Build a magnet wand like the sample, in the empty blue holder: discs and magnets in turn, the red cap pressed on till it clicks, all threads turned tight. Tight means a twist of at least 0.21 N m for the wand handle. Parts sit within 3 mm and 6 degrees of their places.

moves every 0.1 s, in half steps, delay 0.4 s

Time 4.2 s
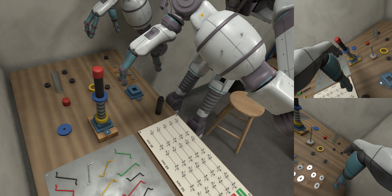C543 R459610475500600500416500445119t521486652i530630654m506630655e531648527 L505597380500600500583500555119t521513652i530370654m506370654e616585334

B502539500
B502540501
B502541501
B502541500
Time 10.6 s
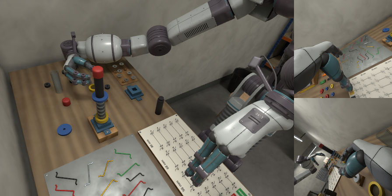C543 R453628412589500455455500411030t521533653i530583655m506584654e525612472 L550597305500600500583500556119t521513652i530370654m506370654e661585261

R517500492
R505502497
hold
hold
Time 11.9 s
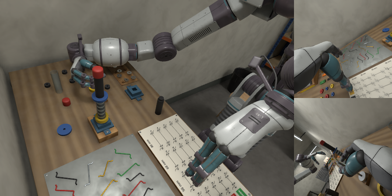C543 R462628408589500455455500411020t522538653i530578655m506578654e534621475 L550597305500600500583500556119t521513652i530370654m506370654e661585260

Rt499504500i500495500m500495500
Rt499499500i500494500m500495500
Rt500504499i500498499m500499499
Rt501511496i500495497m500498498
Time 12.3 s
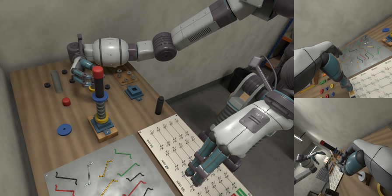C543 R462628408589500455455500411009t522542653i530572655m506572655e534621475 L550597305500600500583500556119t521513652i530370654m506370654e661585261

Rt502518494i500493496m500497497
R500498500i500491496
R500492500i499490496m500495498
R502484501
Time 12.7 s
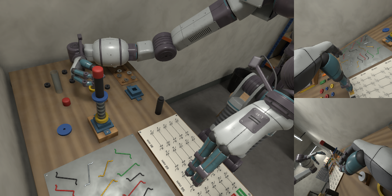C543 R462628408589500455455500411005t521542654i530567655m506568655e534621475 L550597305500600500583500556119t521513652i530370654m506370654e661585261

R511472505
R525466514e526514545
R553472526500502500500e549526575
R579486538e574538580
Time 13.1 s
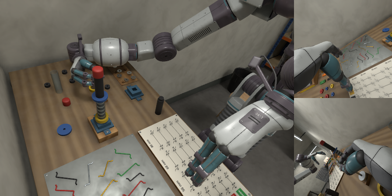C543 R462627408589500455455500411003t522545652i530568654m506569654e534621475 L550597305500600500583500556119t521513652i530370654m506370654e661585261

R592494542501504498500
R592496542
R590496541498502499500
R586494540498502499500
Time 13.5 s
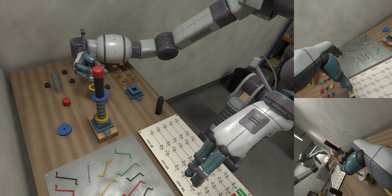C543 R467622411589501455455500411002t521545652i529568654m505569654e540624484 L550597305500600500583500556119t521513652i530370654m506370654e661585260

R575496535
R557498527
R531500515
hold
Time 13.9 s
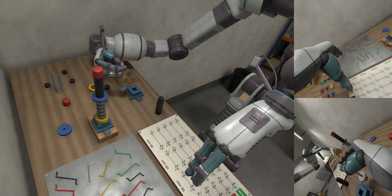C543 R486620419588501452452500412002t521545652i529568654m505568654e559633498 L550597305500600500583500556119t521513652i530370654m506370654e661585260

hold
hold
hold
hold
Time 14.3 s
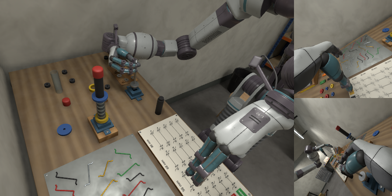C543 R499620425587501451451500413002t521545652i529568654m505568654e571636505 L550597305500600500583500556119t521513652i530370654m506370654e661585260

hold
hold
hold
R500502500500498500500
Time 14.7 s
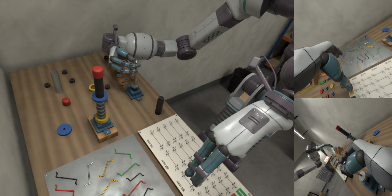C543 R499620425588500452452500412002t521545652i529568654m505568654e571636505 L550597305500600500583500556119t521513652i530370654m506370654e661585260

R500506500500496500500
R500508500
R500510500500498500500
R502510501
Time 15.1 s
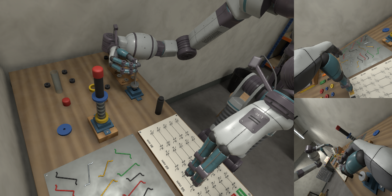C543 R499620425588500452452500412002t521545652i529568654m505568654e571636505 L550597305500600500583500556119t521513652i530370654m506370654e661585260

R500508500
R500506500
hold
hold
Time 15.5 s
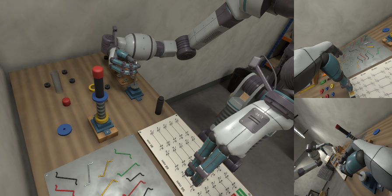C543 R499622425589500454454500411002t521545652i529568654m505568654e570636505 L550597305500600500583500556119t521513652i530370654m506370654e661585260

hold
R502506501
R501516502
R499518502
R500514500
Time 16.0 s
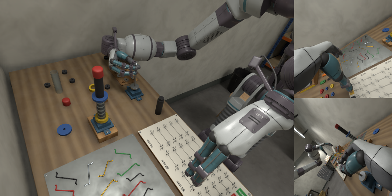C543 R499623425589500454454500411002t521545652i529568654m505568654e570636504 L550597305500600500583500556119t521513652i530370654m506370654e661585260

R500508500
hold
hold
hold
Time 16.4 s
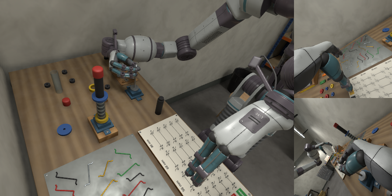C543 R499626425589500454454500411002t521545652i529568654m505568654e570636504 L550597305500600500583500556119t521513652i530370654m506370654e661585260

Rt501507498i500495499m500497499
Rt499500500i500499500m500499500
Rt500499500i500501500m500501500
hold
Rt500500499i500501500m500501500
Rt500499500i500501500m500501500
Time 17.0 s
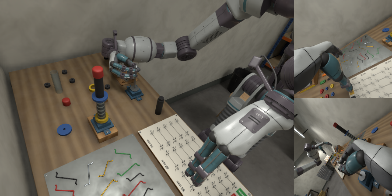C543 R499627425589500454454500411003t521545653i529568655m505569655e570636504 L550597305500600500583500556119t521513652i530370654m506370654e661585260

Rt500495500i500505500m500505500
Rt501491501i500510500m500510500
Rt501490500i500511500m500512500
Rt500494500i500508500
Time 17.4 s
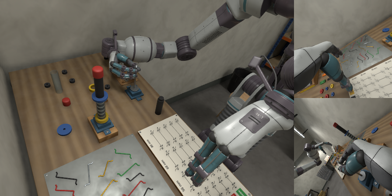C543 R499627425589500454454500411006t521543653i529570654m505570655e570636504 L550597305500600500583500556119t521513652i530370654m506370654e661585260

Rt500498500m501504500
hold
hold
hold
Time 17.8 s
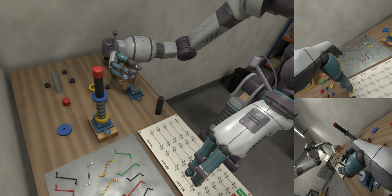C543 R499627425589500454454500411024t522535653i529579654m505579655e570636504 L550597305500600500583500556119t521513652i530370654m506370654e661585260

R491500503
R476500512
R461500520
R451500525
R459500519
R479500508
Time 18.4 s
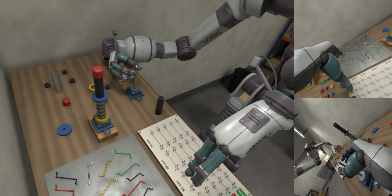C543 R499627425589500454454500411030t522533653i529583654m506583655e570636504 L550597305500600500583500556119t521513652i530370654m506370654e661585260

hold
R502498501
hold
hold
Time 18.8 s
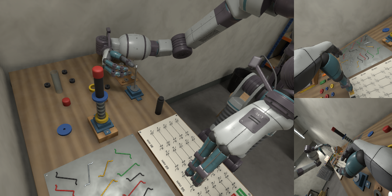C543 R489627430589500454454500411030t522533653i529583654m506583655e562633503 L550597305500600500583500556119t521513652i530370654m506370654e661585260

Ri501501500
Rt500495501i500507502m500496497
Rt499481503i497522503m501480483
Rt500466501i494536500m501474463
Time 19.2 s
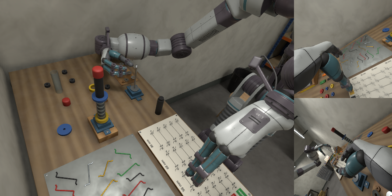C543 R489627430589500454454500411030t522533653i529583654m506583655e562632503 L550597305500600500583500556119t521513652i530370654m506370654e661585260

Rt500464498i493535496m502479451
Rt501473496i495523495m501492461
Rm501497482
Rm500499493
Rm500500496
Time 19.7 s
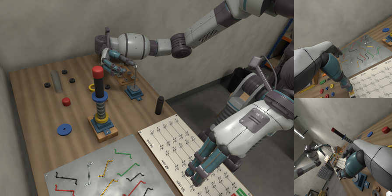C543 R489627430589500454454500411051t521514656i527607657m507563634e562632503 L550597305500600500583500556119t521513652i530370654m506370654e661585260

hold
hold
hold
hold
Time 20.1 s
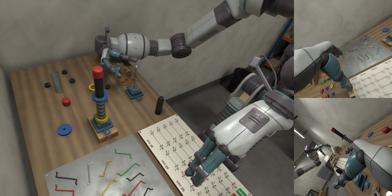C543 R489627430589500454454500411084t522487652i522629653m508553596e562632503 L550597305500600500583500556119t521513652i530370654m506370654e661585260

R502506507503500509500t500507501i500491502
R504512514509500519500t500510501i500487502
R506516523513502527500t500512501i500486502
R507518525514502529500t499511500i499489500
R507518525516502532500t499511500i499490500
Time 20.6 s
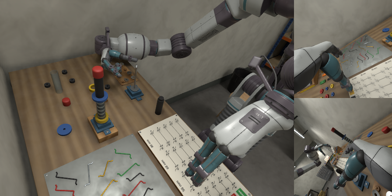C543 R489627430589501454454500411084t522487652i522629653m508554593e562632503 L550597305500600500583500556119t521513652i530370654m506370654e661585260

R508520523515500534500t500510500i500490497
R510520524515500534500t500509498i501490491
R509520526516502532500t501510492i502490487
R509518526516502532500t502511484i503491484
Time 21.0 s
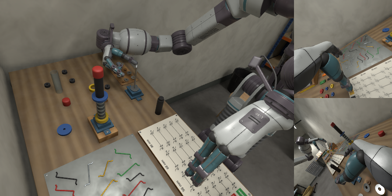C543 R490631434587519454453499412063t522501653i521613655m508554593e563630508 L550597305500600500583500556119t521513652i530370654m506370654e661585260

R510520524516500532500t502509483i502491490
R510520524516500532500t502507488i502491495
R510520524516502532500t500506495i500497499
R512520522516502532500i500497500
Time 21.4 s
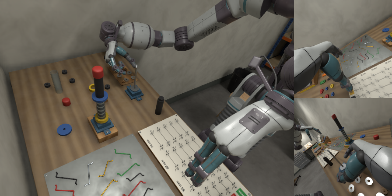C543 R492637440577547457452499412038t522516648i523596643m508554593e567628516 L550597305500600500583500556119t521513652i530370654m506370654e661585260

R512522522516502532500t500502500
R512522522516500532500
R512522522516500532500t500503500
R512524522516502532500t500502499i500497499m500500499
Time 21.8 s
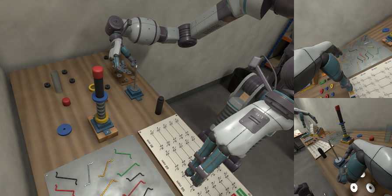C543 R493641445566566463452498412025t524525633i525587635m508554593e573626523 L550597305500600500583500556119t521513652i530370654m506370654e661585261

R512524522516502532500t500501500i500500499m500501500
R511518520514500529500t500501500i500501500
R508514515510500522500m500500501
R504508507505500512500t500501500
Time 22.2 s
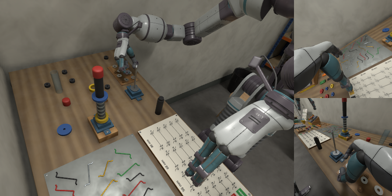C543 R495647450546585472452497412021t524529633i525586635m508554593e581625529 L550597305500600500583500556119t521513652i530370654m506370654e661585260

R501504502
hold
hold
hold
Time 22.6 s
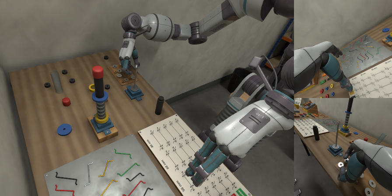C543 R496651454530593480452496412020t524530633i525586635m508555593e590624534 L550597305500600500583500556119t521513652i530370654m506370654e661585260

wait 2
R506516485
R512532472500502500500
R513538477
R507532490
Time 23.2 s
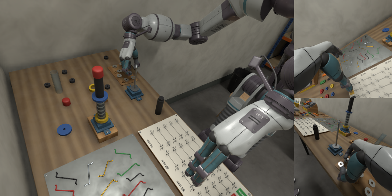C543 R497652455528594480452496412019t524531633i525586635m508554593e591625534 L550597305500600500583500556119t521513652i530370654m506370654e661585260

R501520498
hold
hold
hold
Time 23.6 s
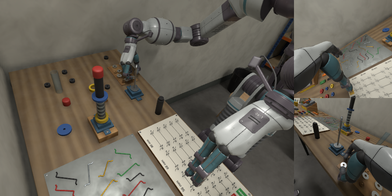C543 R498657451528594480451496413019t524531633i525586635m508554593e593627532 L550597305500600500583500556119t521513652i530370654m506370654e661585261

Rt500502500i500498500
Rt500505500i501495500
hold
Ri501495500
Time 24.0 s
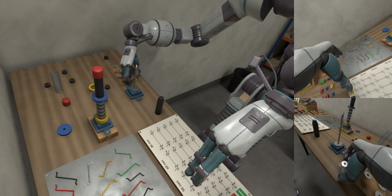C543 R498659451528594480451496413019t524531633i525586635m508554593e593627531 L550597305500600500583500556119t521513652i530370654m506370654e661585260

Ri500495500
Rt500501500i500495500
Rt500502500i500495500
Rt500503500i500499500
Rt500501499i500498499m500500499
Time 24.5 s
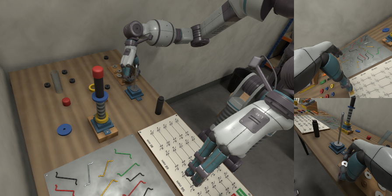C543 R498659451528594480451496413012t524535633i526581635m508554593e593627531 L550597305500600500583500556119t521513652i530370654m506370654e661585260

Rt500504498i501495498m500500496
Rt501507497i502491496
Rt501508497m500500496
Rt501510496i502490495m500500496
